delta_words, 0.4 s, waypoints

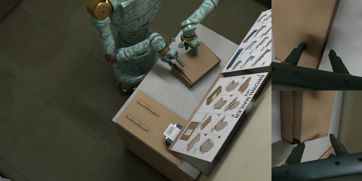R 169 1619 768, 62 64 -45, 62 -75 -22, 66. L 254 1638 874, 18 96 -22, -61 28 74, 67. Base. Camera 1725, -5 93 36, 100 5 0

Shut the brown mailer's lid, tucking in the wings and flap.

R left 38 up 21 near 30 cw 3 tipright 4 close 16 L left 7 down 19 away 9 tipaway 6 tipleft 5 open 8 B500500500
